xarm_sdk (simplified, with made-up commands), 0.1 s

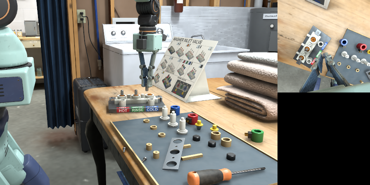R 497 222 884, -1 0 -100, 63 -78 0, 11. Camera 160 -765 1112, 28 93 -25, 96 -29 0
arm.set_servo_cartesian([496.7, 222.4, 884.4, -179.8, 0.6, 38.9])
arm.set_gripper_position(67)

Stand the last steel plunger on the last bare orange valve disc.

arm.set_servo_cartesian([519.6, 268.3, 878.4, -179.9, 0.1, 38.9])
arm.set_gripper_position(50)
